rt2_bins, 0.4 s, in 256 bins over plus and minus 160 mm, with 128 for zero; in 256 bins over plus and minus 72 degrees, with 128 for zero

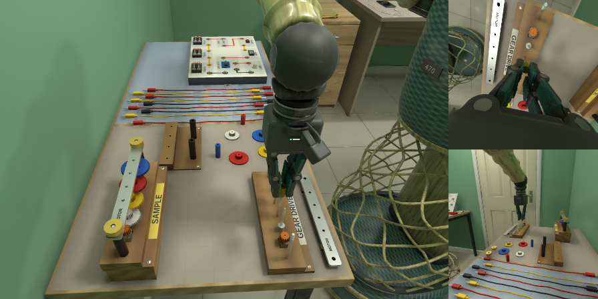R 647 228 107, 0 1 -100, 99 -13 0, 11. Camera 817 576 499, -14 -75 -65, -98 18 1

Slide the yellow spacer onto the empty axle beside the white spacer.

0 128 128 125 128 128 128 255
